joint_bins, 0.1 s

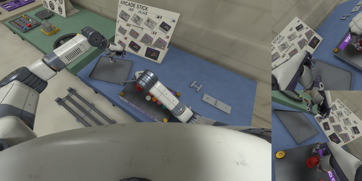R joints 18 13 -45 123 -2 -99 43, 443 -38 110, -1 1 -100, 100 7 -1, 11, tips -5 29 124, 34 66 126, 6 45 69, -10 41 63, -21 41 56. L joints 63 34 -67 88 73 -60 -10, 608 83 163, 0 1 -100, -56 83 1, 28, tips 16 -17 107, 16 -77 108, 7 -43 74, -10 -40 66, -21 -39 59. Torso joints 695. Base. Head -3 62. Camera 114 -3 647, 47 -2 -88, -5 -100 0

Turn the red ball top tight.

128 128 128 128 128 128 128 0 131 130 128 126 125 127 128 128 128 128 128 128 128 128 128 128 128 128 128 128 128 128 75 128 128 128 128 128 128 128 128 128 128 128 128 128 128 128 128 128 128 128 128 128
